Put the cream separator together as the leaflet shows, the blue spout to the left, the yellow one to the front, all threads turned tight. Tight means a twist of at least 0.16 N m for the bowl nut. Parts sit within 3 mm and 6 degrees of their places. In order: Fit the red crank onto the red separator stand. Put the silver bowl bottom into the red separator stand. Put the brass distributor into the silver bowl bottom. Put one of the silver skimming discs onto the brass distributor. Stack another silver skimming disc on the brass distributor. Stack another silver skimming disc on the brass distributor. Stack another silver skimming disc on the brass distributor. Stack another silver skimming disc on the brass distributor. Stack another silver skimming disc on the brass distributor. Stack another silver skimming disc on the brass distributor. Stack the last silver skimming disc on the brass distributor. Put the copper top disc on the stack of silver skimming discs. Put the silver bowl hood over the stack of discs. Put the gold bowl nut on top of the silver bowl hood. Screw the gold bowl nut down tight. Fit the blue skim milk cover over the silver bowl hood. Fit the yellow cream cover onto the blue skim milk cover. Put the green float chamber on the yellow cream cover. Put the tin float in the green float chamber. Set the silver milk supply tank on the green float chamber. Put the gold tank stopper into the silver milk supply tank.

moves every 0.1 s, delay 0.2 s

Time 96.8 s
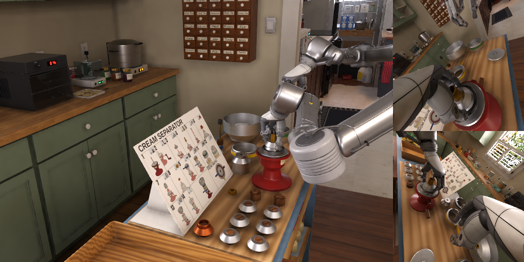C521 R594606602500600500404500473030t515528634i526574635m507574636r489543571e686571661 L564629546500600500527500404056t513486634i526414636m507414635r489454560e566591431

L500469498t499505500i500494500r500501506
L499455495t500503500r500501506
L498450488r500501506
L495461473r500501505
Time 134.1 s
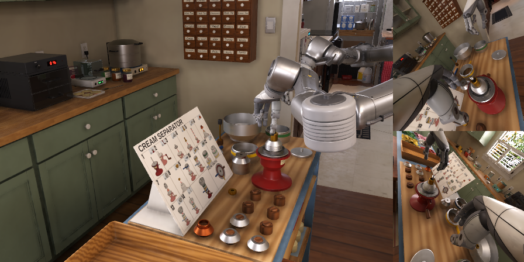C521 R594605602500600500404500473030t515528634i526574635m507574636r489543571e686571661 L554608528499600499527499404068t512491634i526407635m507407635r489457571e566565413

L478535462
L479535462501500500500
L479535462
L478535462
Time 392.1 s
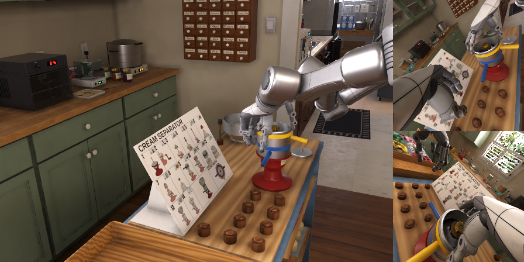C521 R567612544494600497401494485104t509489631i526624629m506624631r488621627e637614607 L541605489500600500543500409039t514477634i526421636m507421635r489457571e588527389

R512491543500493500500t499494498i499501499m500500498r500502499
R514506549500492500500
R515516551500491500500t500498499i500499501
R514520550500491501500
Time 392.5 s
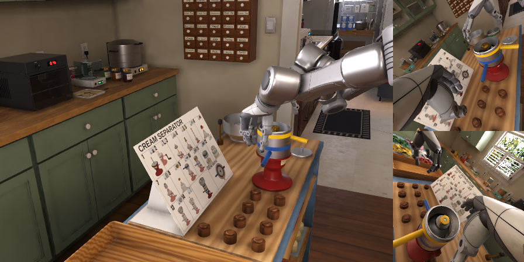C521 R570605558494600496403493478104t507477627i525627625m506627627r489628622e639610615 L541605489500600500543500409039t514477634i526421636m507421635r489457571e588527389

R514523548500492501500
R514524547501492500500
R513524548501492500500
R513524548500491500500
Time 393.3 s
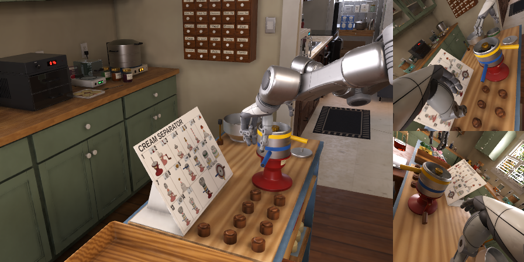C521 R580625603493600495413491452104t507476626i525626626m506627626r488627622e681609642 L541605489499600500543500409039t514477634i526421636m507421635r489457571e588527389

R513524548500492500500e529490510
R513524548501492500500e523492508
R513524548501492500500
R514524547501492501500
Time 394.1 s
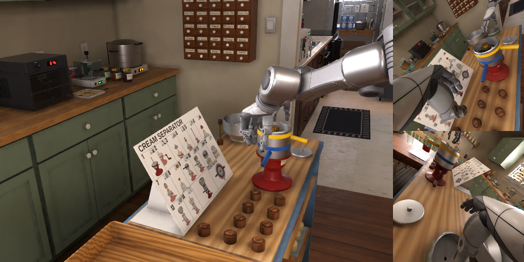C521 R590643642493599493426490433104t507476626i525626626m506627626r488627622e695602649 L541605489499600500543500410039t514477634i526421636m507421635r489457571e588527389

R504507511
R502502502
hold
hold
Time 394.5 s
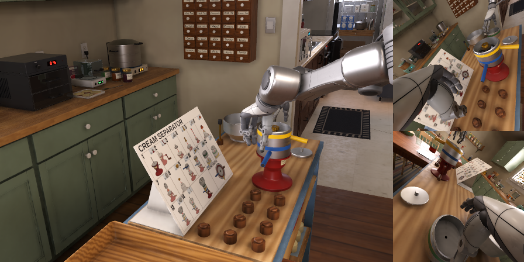C521 R592648651493599493430490430104t507476626i525626626m506627626r488627622e694601650 L541605489499600500543500410039t514477634i526421636m507421635r489457571e588527389

R502511497501499499500
R504521496
R504524496
R502519497
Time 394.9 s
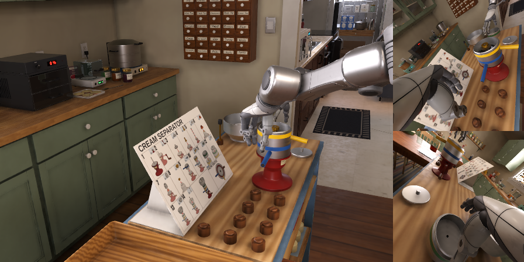C521 R593651651494600494430491429104t507476626i525626626m506627626r488627622e694601650 L541605489499600500543500410039t514477634i526421636m507421635r489457571e588527389

R501514498
R500510498
R500505498
hold
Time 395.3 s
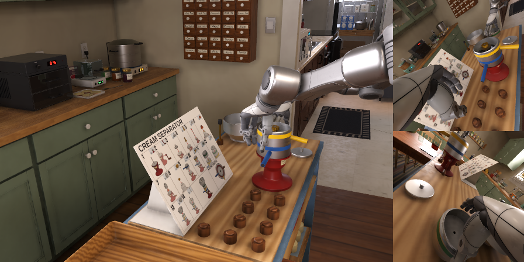C521 R593658650494600494430491429104t507476626i525626626m506627626r488627622e694604648 L541605489499600500543500409039t514477634i526421636m507421635r489457571e588527389

R501500499
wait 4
R501499499
hold
hold
hold
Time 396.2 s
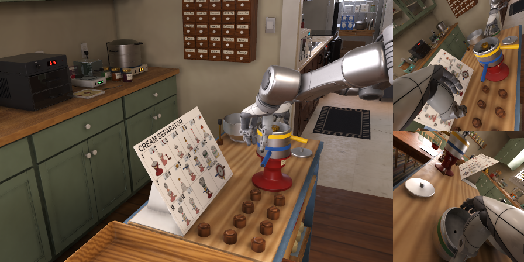C521 R593659650494600494430491429104t507476626i525626626m506627626r488627622e694605647 L541605489499600500543500410039t514477634i526421636m507421635r489457571e588527389

Rt500504503i501496503m500497504r500496503
Rt502513506r500494503
Rt501507504m500497504r500494503
Rt501511504i500496502m500495503r500493503
Rt502515504i500496502m500494503r500494503
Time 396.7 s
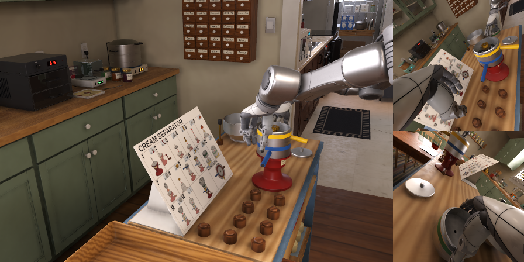C521 R593659651494600494430491429104t508483630i526623629m506625630r488623625e694605647 L541605489499600500543500409039t514477634i526421636m507421635r489457571e588527389

Rt503519505i500496502m500494503r500494503
Ri499496502m500494503r500494503
Rm501492502r500493503
hold
Rt502514503i499496502
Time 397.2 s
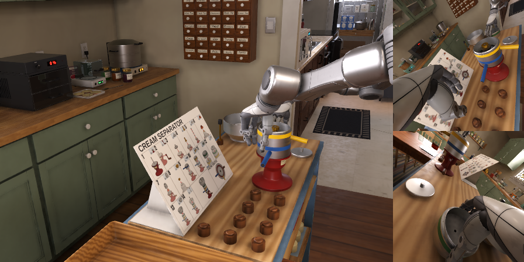C521 R593658651494600494430491429104t509490633i526621630m506621633r488618628e694605647 L541605489499600500543500409039t514477634i526421636m507421635r489457571e588527389

Rm500494501r501495501
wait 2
R500500497
R500498497
R500495497
R500492498
hold
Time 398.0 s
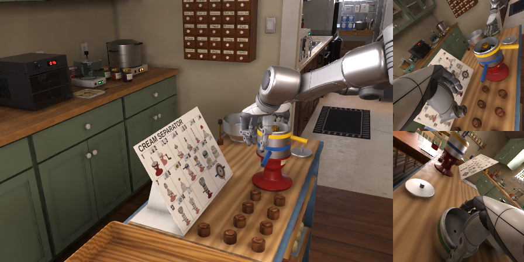C521 R593658650494600493430491429104t509490632i525621631m506620633r488617628e694605647 L541605489499600500543500409039t514477634i526421636m507421635r489457571e588527389

hold
R501498499
hold
hold
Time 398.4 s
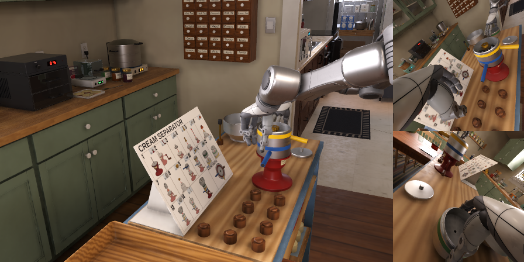C521 R593656650494600494430491429104t509490633i525621631m506620633r488617628e694604648 L541605489499600500543500410039t514477634i526421636m507421635r489457571e588527389

hold
R500487495
R499474491
R495466478
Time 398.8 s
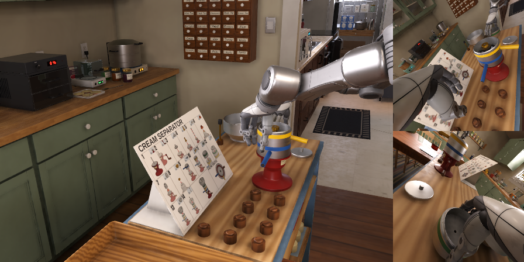C521 R593656650494600494430491429104t509490633i525621631m506620633r488617628e694604648 L541605489499600500543500410039t514477634i526421636m507421635r489457571e588527389

R491465464
R488465455
R487466454
R488467453499500500500
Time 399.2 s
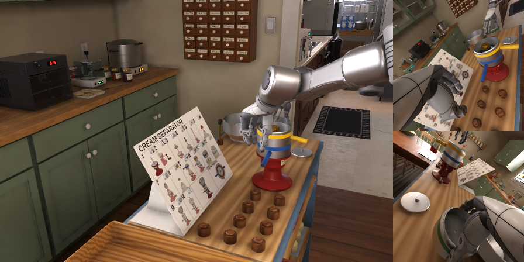C521 R591644642494600494430492429104t509490633i525621631m506620633r488617628e695601650 L541605489499600500543500410039t514477634i526421636m507421635r489457571e588527389

R488467453
R488467453
R488466453
R488466453
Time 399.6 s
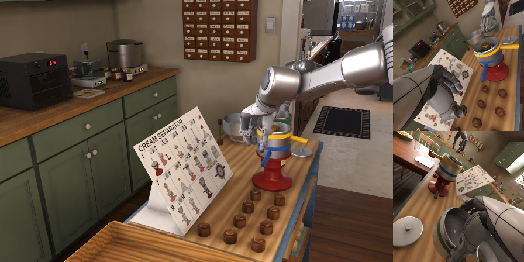C521 R586630623494600494430492429104t509490633i525621631m506620633r488617628e689600650 L540605489500600500543500410039t514477634i526421636m507421635r489457571e588527389

R488467453
R488467453
R488467453
R488467452499500500500e467495491
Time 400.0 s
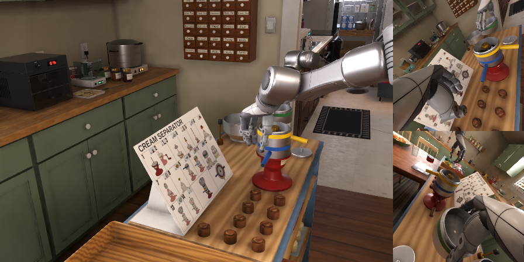C521 R582616604494600494430492429104t509490633i525621631m506620633r488617628e677598649 L541605489500600499543500409039t514477634i526421636m507421635r489457571e588527389

R488468452
R487472450
R486477448499499501500
R486484446
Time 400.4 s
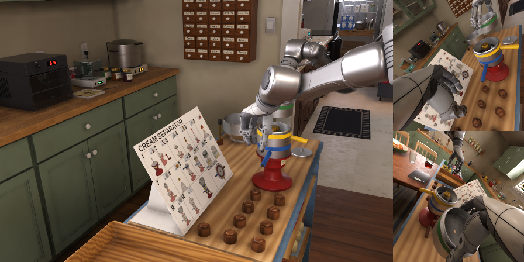C521 R577602585495600493430492429104t509490633i525621631m506620633r488617628e661595644 L541605489500600499543500410039t514477634i526421636m507421635r489457571e588527389

R486490445
R486495444499500500500
R486500446
R490510460
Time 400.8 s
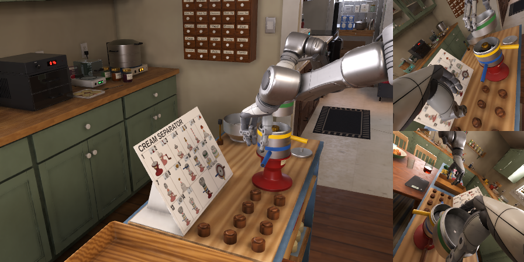C521 R571595563494600493430491429104t509490633i525621631m506620633r488617628e643592635 L541605489500600499543500410039t514477634i526421636m507421635r489457571e588527389

R495517476
R499514490
hold
hold
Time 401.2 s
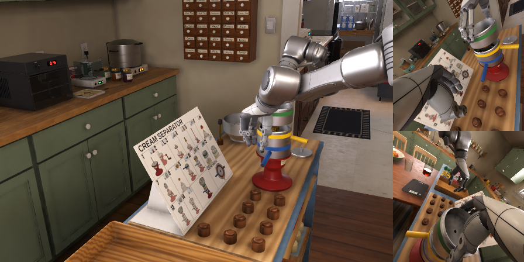C521 R567598546495600492430491429104t509490633i525621631m506620633r488617628e634594624 L540605489500600500543500410039t514477634i526421636m507421635r489457571e588527389

R500500498
hold
hold
hold
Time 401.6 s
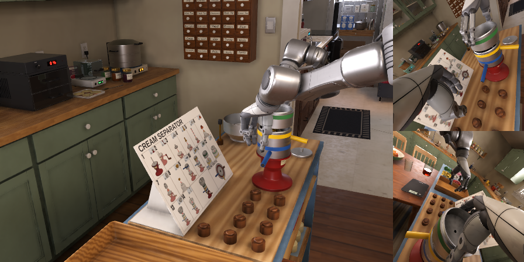C521 R567599546495600492430490429104t509490633i525621631m506620633r488617628e634595624 L541605489499600500542500409039t514477634i526421636m507421635r489457571e588527389

R500501498
R500501498
hold
hold
R500503499e507506503
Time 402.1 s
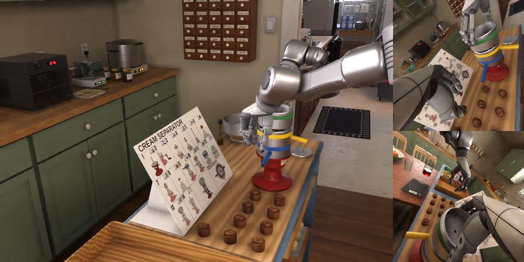C521 R567600545495600492430490429104t509490633i525621631m506620633r488617628e634596624 L541605489500600500543500409039t514477634i526421636m507421635r489457571e588527389

R500506499
R500508499
R500508500
R501507499
R501505499
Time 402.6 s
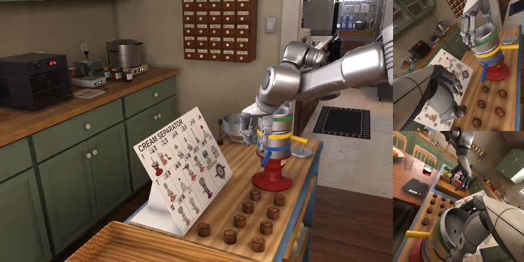C521 R567602545495600492430490429104t509490633i525621631m506620633r488617628e635598623 L541605489499600500543500409039t514477634i526421636m507421635r489457571e588527389

R501504498
R500504498
R500503498
hold
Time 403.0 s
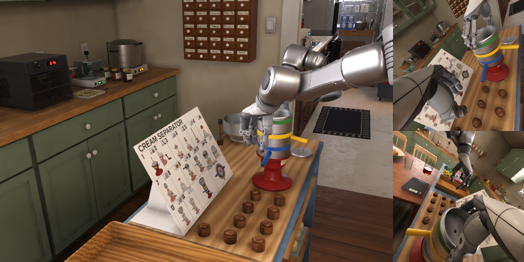C521 R567604546494600492430490429104t509490633i525621631m506620633r488617628e636599623 L541605489499600500543500409039t514477634i526421636m507421635r489457571e588527389

hold
R501502499500500499500t501507502i500498501m500497501r500498501
Rt500501500i500499500m500499500r500499500
Rt500499500i500500499m500500499r500501500
Rt500499499i500501499m500501499r500501499
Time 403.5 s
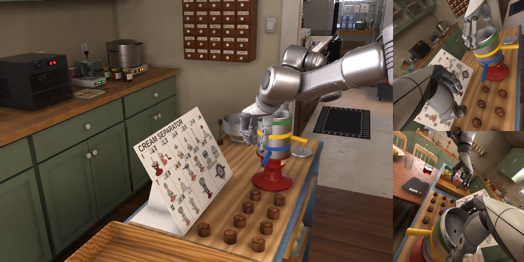C521 R567604546495600492430491429104t509490633i525621631m506620633r488617628e636599623 L541605489500600500543500409039t514477634i526421636m507421635r489457571e588527389

Rt500499499
R500499498t500499499i500502499m500501499r500501499
R500490498t499495497i500504497m500505496r500505497
R500480498t499490496i499506496m500507494r501509494
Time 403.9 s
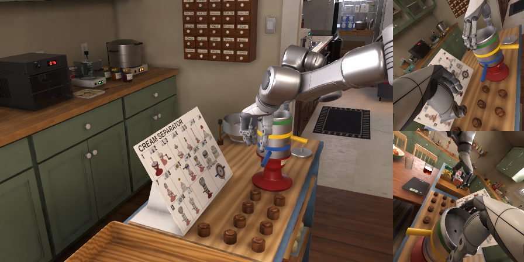C521 R567605546495600492430491429104t509489632i526622630m506622632r488619628e636599623 L541605489500600500543500409039t514477634i526421636m507421635r489457571e588527389

R500475498t499490496i499504497m500505495
R500476498t499492497m500501498r501505497
R500485498i500499500r500501500
hold
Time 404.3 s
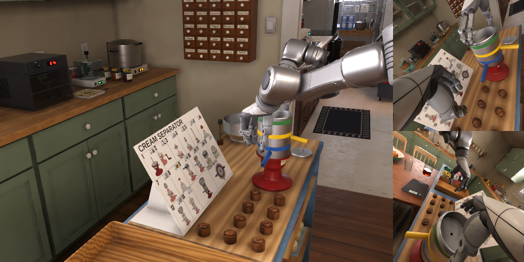C521 R567598546495600492430491429104t508480628i525627626m506628627r488626622e633595623 L541605489499600500543500409039t514477634i526421636m507421635r489457571e588527389

hold
hold
R501500498m500498500
Rt500503502i497496503m499482503r500490503
Rt501507504i494491506m498444491r499455502
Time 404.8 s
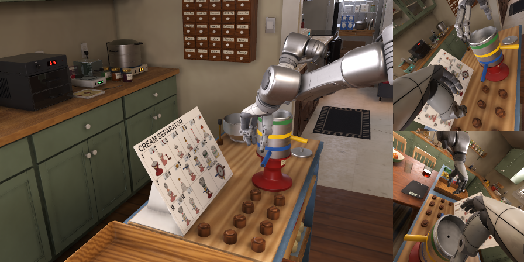C521 R567594546496600492430491429104t507476626i525626626m506627627r488627622e632592624 L541605489500600500543500409039t514477634i526421636m507421635r489457571e588527389

Rt501512506i492487507m500429468r499424476
R500501499t501511505i494489505m502443454r501431451
Rm502474464r501462450
Rm501493483
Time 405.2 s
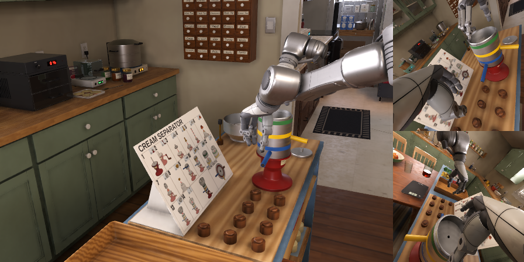C521 R567594546495600492430491429088t508484631i518616632m505561608r488564614e632592624 L541605489500600500543500409039t514477634i526421636m507421635r489457571e588527389

Rm500498494r501499493
Rr500500497
R501499499t500503501i500493502
R506492506501501500500t501506501i500490502
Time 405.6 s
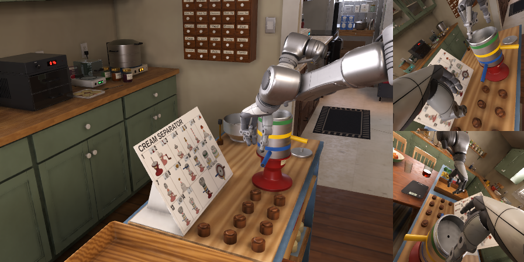C521 R567594546495600492430491429074t509489633i516612634m507547581r489543574e632592624 L541605489500600500543500409039t514477634i526421636m507421635r489457571e588527389

R513484517t501509501i500487501r500500499
R522487530501502500500t502510500i500489500
R529496540501502499500t502510500i500490500
R532507544501503499500t502510500i500490500
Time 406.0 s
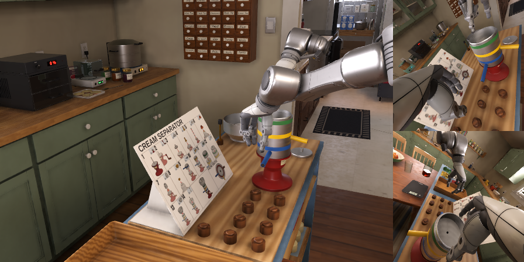C521 R570589551495600493429491430060t510497634i516600636m507547580r489543572e633590627 L540605489500600500543500409039t514477634i526421636m507421635r489457571e588527389

R531516543501503498500t502510500i500489500e555512531
R528526539502503498500t502510500i500489500e557517525
R526534535502502498500t502510500i500490500e559519520
R523542531502502498500t502510500i500489500
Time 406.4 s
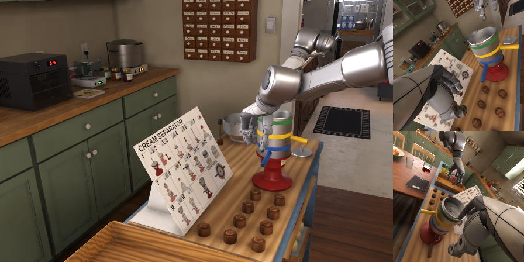C521 R582593570495600494426492433041t512509634i516587636m507547580r489543572e649592639 L541605489499600500543500409039t514477634i526421636m507421635r489457571e588527389

R520546528502503498500t501509500i500489500
R519548526502503499500t501508500i500494500
R519548525502503499500t501508500i500495500
R519547525502503499500t500502500
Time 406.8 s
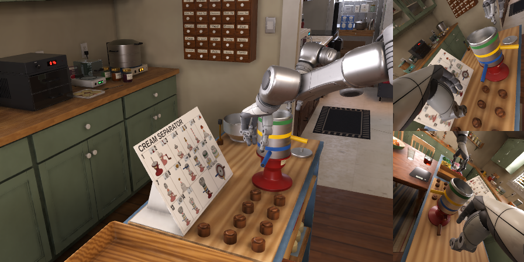C521 R591610584497600496424495436023t514521634i516574636m507547580r489543572e670600645 L541605489499600500543500409039t514477634i526421636m507421635r489457571e588527389

R518548526502503499500t500503499i501492498m500500499r500500499e552513498
R518548525501502499500t500499500i500499500m500501500r500500499e549511496
R519548525501502499500t501504500r501500500e546508495
R518546525502503499500m500500501r500500501
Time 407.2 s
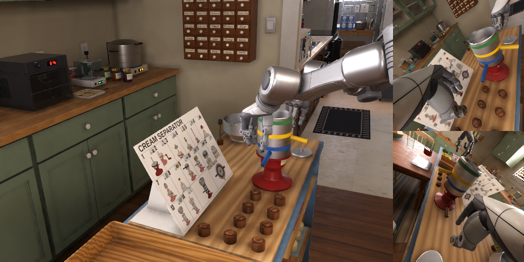C521 R598630595498600498421497439015t515526634i517568635m507547580r489543571e690607645 L541605489499600500543500409039t514477634i526421636m507421635r489457571e588527389

R517543524502503499500t500501500i500499500
R514535519t500502500i499500499
R510526513501502500500
R505515506
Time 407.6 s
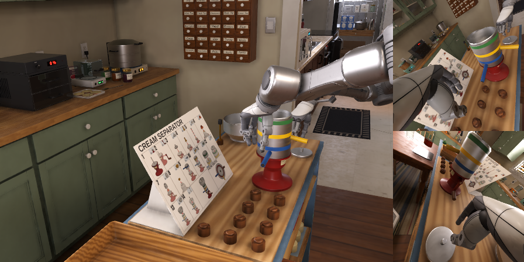C521 R605649606500600499419499441014t515528634i517570636m507547581r489543572e706610643 L541605489499600500543500409039t514477634i526421636m507421635r489457571e588527389

Ri500501500
hold
hold
R501500498
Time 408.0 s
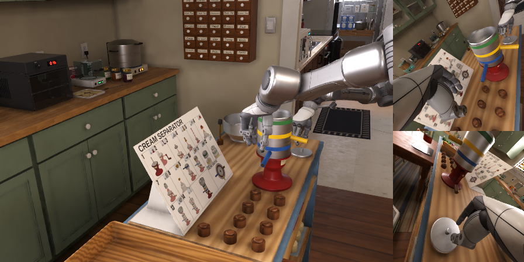C521 R607654609499600500418499442012t515530634i516570635m507547581r489543572e711611642 L541605489499600500543500410039t514477634i526421636m507421635r489457571e588527389

R501501498
R503506496501500499500
R505512494
R504514494
R502513496500499500500
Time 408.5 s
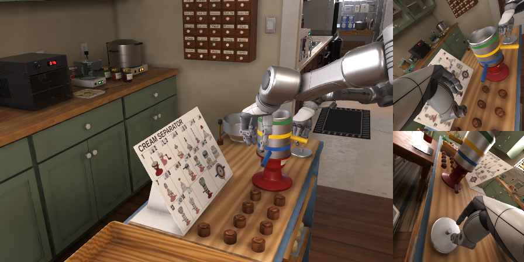C521 R608655609500600500418500442013t515530634i516570635m507547581r489543572e711612642 L541605489499600500543500409039t514477634i526421636m507421635r489457571e588527389

R501510498
R500508499
hold
hold
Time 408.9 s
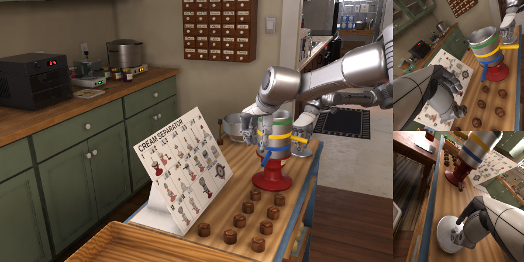C521 R609660608500600500419500442013t515530634i516570635m507547581r489543572e712614640 L541605489499600500543500409039t514477634i526421636m507421635r489457571e588527389

hold
R501501499500501500500t500502500i500499500
Rt501506500i500495500
Rt502509501i501492501
